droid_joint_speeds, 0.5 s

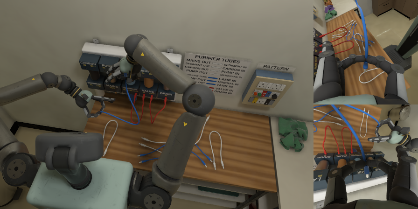R joints 139 20 -110 87 -68 51 65, 531 -22 507, 3 32 -95, -20 93 31, 0, tips 0 -10 129, 23 78 145, 0 8 131, -23 77 146. L joints 105 58 -110 109 -38 48 125, 463 103 301, -25 -79 -55, -85 45 -27, 0, tips 0 11 128, 23 -85 142, 0 -6 130, -23 -77 145. Torso joints 775. Base. Camera -132 -258 1329, 56 8 -83, 16 -99 2

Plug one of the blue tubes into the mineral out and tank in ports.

[-0.11, 0.37, 0.01, 0.32, 0.06, -0.22, 0.12, 1.00, 0.000, 0.000, 0.000, 0.000, 0.000, 0.000, 0.000, 0.000, 0.000, 0.000, 0.000, 0.000, 0.47, -0.23, -0.12, -0.09, -0.25, 0.05, -0.49, 1.00, 0.000, 0.000, 0.000, 0.000, 0.000, 0.000, 0.000, 0.000, 0.000, 0.000, 0.000, 0.000, 0.001, 0.000, 0.000, 0.000]
